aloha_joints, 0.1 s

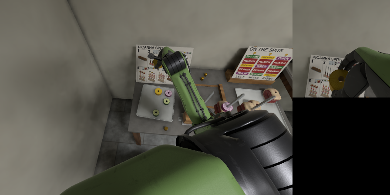R joints 9 23 126 -86 60, 534 -278 413, 42 17 -89, 67 -72 18, 48, tips 15 16 124, 24 79 125, 7 80 125, -10 42 56. Torso joints 876. Base. Camera 111 -27 894, 46 -20 -87, -40 -92 0
[0.160, 0.393, 2.193, -1.508, 1.043, 0.50, 0.015, 0.016, 0.124, 0.024, 0.079, 0.125, 0.007, 0.080, 0.125, -0.010, 0.042, 0.056, 0.876, 0.000, 0.000, 0.000]

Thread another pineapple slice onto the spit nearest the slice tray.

[0.159, 0.394, 2.194, -1.508, 1.044, 0.35, 0.015, 0.024, 0.123, 0.024, 0.076, 0.125, 0.006, 0.074, 0.124, -0.010, 0.042, 0.056, 0.876, 0.000, 0.000, -0.006]
